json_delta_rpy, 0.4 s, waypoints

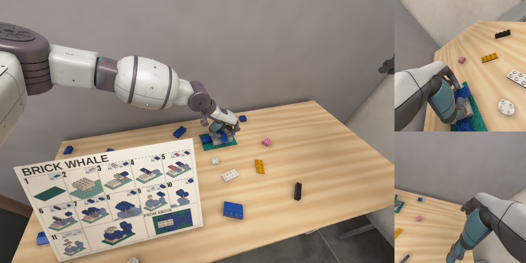R 655 -397 404, 0 0 -100, 100 0 0, 119, tips 21 -14 152, 30 130 154, 6 130 155. L 735 -8 46, 2 -1 -100, -42 91 -1, 13, tips 24 -34 134, 26 -79 136, 9 -56 79. Base. Head 11 46. Camera 226 16 595, 68 13 -72, 19 -98 0

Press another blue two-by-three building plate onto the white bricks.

{"right": {"position": {"x": -0.3, "y": -0.4, "z": 0.1}}, "left": {"position": {"x": -1.0, "y": 0.3, "z": -3.3}, "rotation": {"roll": 0.0, "pitch": -0.1, "yaw": -0.1}, "grip": 0.00, "thumb": {"thumb_x": 0.9, "thumb_y": -10.8, "thumb_z": -4.6}, "index": {"index_x": 1.7, "index_y": 10.7, "index_z": -4.6}, "middle": {"middle_x": 0.0, "middle_y": 0.0, "middle_z": -0.1}}, "base": {"forward": 0.0, "left": -0.1, "turn_left": 0.0}, "head": {"pan": -0.1, "tilt": 0.1}}
